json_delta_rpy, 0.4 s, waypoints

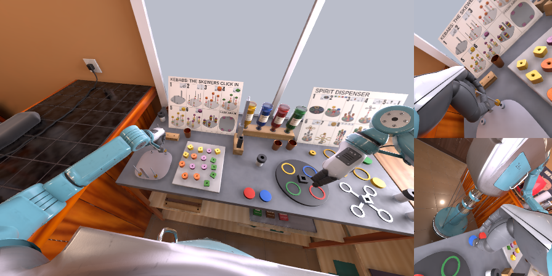R 347 -313 202, 0 0 -100, -59 81 0, 10, tips 15 29 124, 16 65 125, 6 44 74. L 503 295 82, 9 4 -99, -100 0 -9, 0, tips 18 -38 106, 19 -52 108, 6 -45 62. Base. Head 9 49. Camera 111 12 620, 65 10 -75, 15 -99 0

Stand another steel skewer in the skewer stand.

{"right": {"position": {"x": 0.1, "y": 0.0, "z": 0.0}, "thumb": {"thumb_x": -0.8, "thumb_y": 0.0, "thumb_z": 0.5}, "index": {"index_x": -0.7, "index_y": 0.2, "index_z": 0.4}, "middle": {"middle_x": -0.1, "middle_y": -0.1, "middle_z": -0.6}}, "left": {"position": {"x": -1.7, "y": 0.8, "z": -3.1}, "rotation": {"roll": 0.0, "pitch": 0.1, "yaw": 0.0}, "grip": 0.01, "thumb": {"thumb_x": 1.1, "thumb_y": -9.1, "thumb_z": -5.0}, "index": {"index_x": 2.1, "index_y": 9.0, "index_z": -6.0}, "middle": {"middle_x": 0.0, "middle_y": 0.0, "middle_z": -0.3}}, "head": {"pan": 0.1, "tilt": 0.0}}
